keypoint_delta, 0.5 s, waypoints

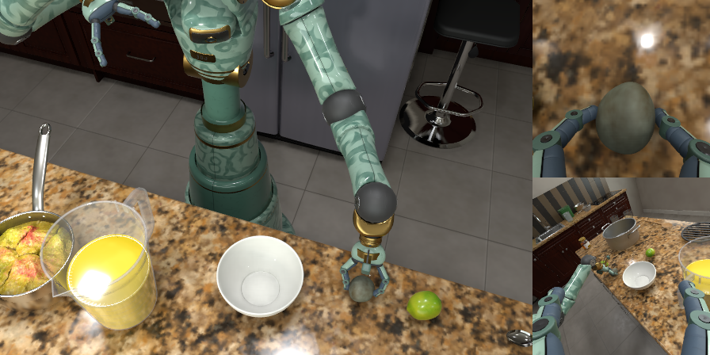R -209 428 611, 63 34 -70, -78 31 -54, 83, tips 0 -50 96, 0 49 97. L 173 780 376, -3 89 -46, -94 12 31, 40, tips 0 29 97, 0 -21 96. Camera 801, 0 78 63, 100 0 0

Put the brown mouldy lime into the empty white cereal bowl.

R500500500500500500500500500 L485455499514497496483502507t500485497i500517496
